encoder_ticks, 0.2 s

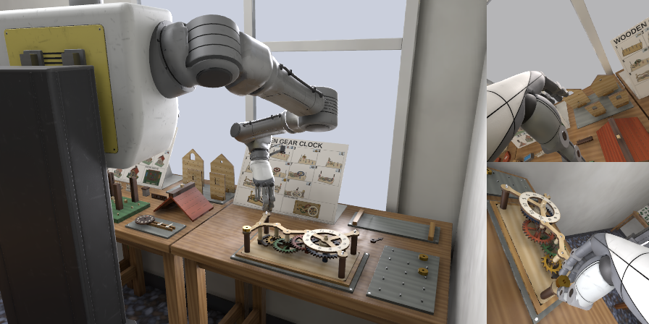R joints 59 37 -79 86 92 -102 -142, 539 -209 111, -1 1 -100, -92 -40 0, 15, tips 16 33 134, 26 66 136, 7 64 135, -11 47 60. L joints 80 66 -88 123 47 -66 88, 649 204 369, 0 0 -100, -100 0 0, 104, tips 9 10 133, 25 -112 135, 6 -113 135, -11 -113 131. Torso joints 911. Base. Camera -565 -525 607, 90 32 -29, 33 -94 -2
2718,2464,1153,3028,3094,893,435,15,16,33,134,26,66,136,7,64,135,-11,47,60,2953,2804,1044,3448,2577,1301,3046,104,9,10,133,25,-112,135,6,-113,135,-11,-113,131,911,0,0,2048

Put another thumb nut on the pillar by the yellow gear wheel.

2718,2457,1148,3025,3085,892,427,1,17,45,131,24,56,133,7,60,133,-11,46,61,2953,2804,1044,3447,2578,1302,3046,104,9,10,133,25,-112,135,6,-113,135,-11,-113,131,911,0,0,2048
